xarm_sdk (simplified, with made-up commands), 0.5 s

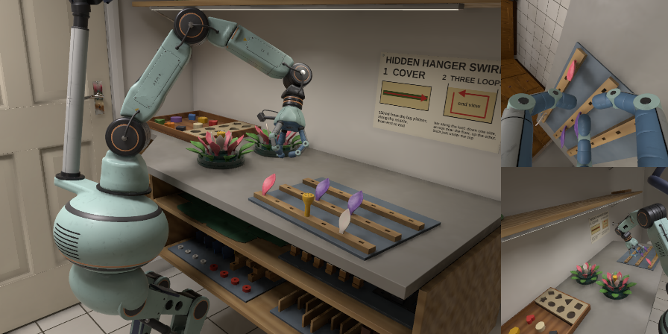R 186 -417 116, -50 -16 -85, 86 -23 -46, 24, tips 0 -20 133, 17 10 133, -18 10 133. Base. Camera -883 -1067 499, 77 55 -32, 59 -81 2
arm.set_servo_cartesian([186.4, -417.1, 115.8, -151.7, 14.6, 82.8])
arm.set_gripper_position(144)
arm.move_thumb(0.0, -19.9, 132.5)
arm.move_index(17.3, 10.0, 133.2)
arm.move_middle(-17.5, 9.9, 132.8)
base.move(0.0, 0.0, 0.0)

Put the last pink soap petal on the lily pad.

arm.set_servo_cartesian([143.0, -430.6, 96.1, -150.1, 15.0, 84.5])
arm.move_index(17.4, 10.0, 133.1)
arm.move_middle(-17.7, 9.9, 132.7)
base.move(0.0, -0.2, 0.0)
